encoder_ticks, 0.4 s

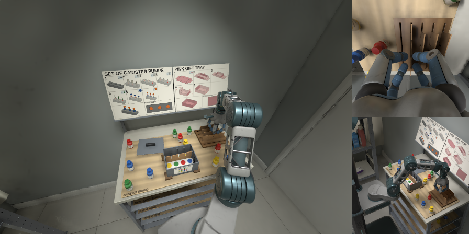R joints 45 -24 24 88 -1 68 23, 566 -271 119, 0 1 -100, 72 -69 -1, 23, tips 0 -21 158, 21 0 158, 0 22 158, -22 0 158. Torso joints 577. Base. Camera 25 143 704, 78 -18 -60, -22 -97 0
2564,1780,2322,3046,2039,2826,2307,23,0,-21,158,21,0,158,0,22,158,-22,0,158,577,0,0,2048

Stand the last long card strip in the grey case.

2564,1780,2327,3046,2044,2819,2303,23,0,-21,158,21,0,158,0,21,158,-21,0,158,578,0,0,2048
